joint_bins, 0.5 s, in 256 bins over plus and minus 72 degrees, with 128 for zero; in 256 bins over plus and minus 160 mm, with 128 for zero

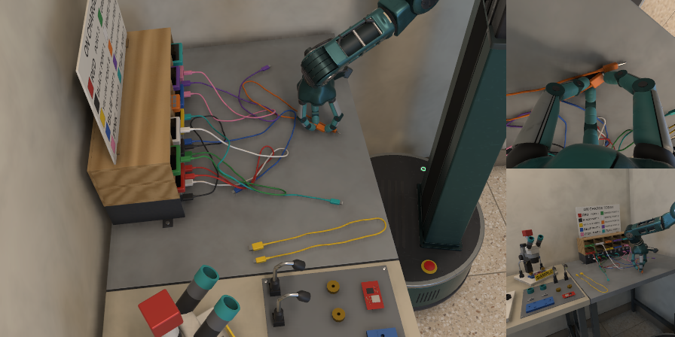R joints -39 -4 81 -30 -96 -58, 287 112 18, -2 7 -100, -16 98 7, 19, tips 0 -11 153, 28 16 152, -10 6 153. Torso joints 814. Base. Camera 245 1081 1058, 13 -61 -78, -99 -14 -6

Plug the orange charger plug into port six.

128 128 128 128 128 128 6 128 135 124 128 128 127 133 125 125 128 128 128 128
